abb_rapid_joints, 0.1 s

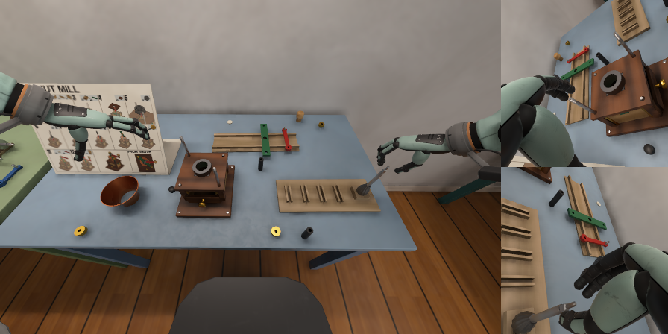R joints 10 81 15 116 123 -84 5, 427 -361 173, 0 -1 -100, 70 72 -1, 26, tips 13 20 104, 18 59 105, 3 58 105. L joints 67 107 -48 119 146 -67 -14, 421 299 241, 0 0 -100, -51 86 0, 81, tips 13 27 93, 17 -105 94, 3 -106 95. Torso joints 202. Base. Head 0 43. Camera 165 0 515, 60 0 -80, 0 -100 0
T_ROB_R: MoveAbsJ [9.6,81.4,14.5,115.8,123.4,-84.3,5.1], vmax, fine, tool0;
T_ROB_R: g_MoveTo 26.0;
T_ROB_R: Set_thumb [13.0,19.9,104.2];
T_ROB_R: Set_index [17.5,58.7,105.1];
T_ROB_R: Set_middle [3.5,58.4,105.1];
T_ROB_L: MoveAbsJ [66.9,107.2,-47.6,118.8,145.9,-66.6,-14.2], vmax, fine, tool0;
T_ROB_L: g_MoveTo 80.6;
T_ROB_L: Set_thumb [12.7,26.9,93.3];
T_ROB_L: Set_index [17.5,-105.1,93.8];
T_ROB_L: Set_middle [3.4,-105.9,94.9];
Set_torso [202.4];
Set_base [0.0,0.0,0.0];
Set_head [0.0,42.9];

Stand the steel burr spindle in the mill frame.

T_ROB_R: MoveAbsJ [8.8,79.0,12.8,116.3,119.9,-82.8,3.9], vmax, fine, tool0;
T_ROB_R: Set_thumb [13.1,19.8,104.2];
T_ROB_R: Set_index [17.5,59.0,105.1];
T_ROB_R: Set_middle [3.5,59.1,105.2];
T_ROB_L: Set_thumb [12.6,26.8,93.3];
T_ROB_L: Set_middle [3.5,-105.5,94.6];
Set_base [-0.1,0.2,0.0];
